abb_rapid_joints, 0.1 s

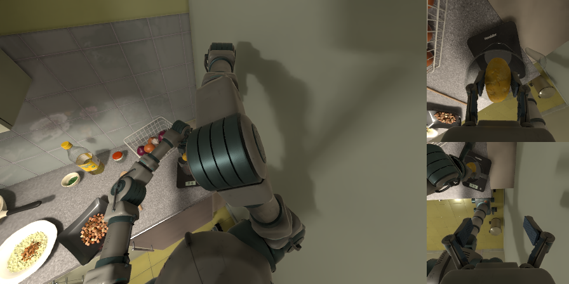R joints 163 -24 146 93 29 85 148, 427 -266 467, 0 0 -100, 0 -100 0, 96. L joints 81 -10 -75 55 -108 98 19, 524 -126 158, 0 1 -100, -70 -72 -1, 49. Torso joints 477. Base. Camera 56 -38 859, 54 -30 -79, -48 -88 0
T_ROB_R: MoveAbsJ [162.5,-23.8,146.3,92.8,29.4,85.1,148.1], vmax, fine, tool0;
T_ROB_R: g_MoveTo 96.0;
T_ROB_L: MoveAbsJ [80.9,-10.3,-75.4,55.3,-107.5,97.9,18.9], vmax, fine, tool0;
T_ROB_L: g_MoveTo 48.7;
Set_torso [476.7];
Set_base [0.0,0.0,0.0];

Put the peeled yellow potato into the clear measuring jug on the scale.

T_ROB_L: MoveAbsJ [78.6,-10.0,-77.0,55.5,-108.7,95.4,18.8], vmax, fine, tool0;
T_ROB_L: g_MoveTo 45.3;
Set_base [0.0,0.1,0.0];
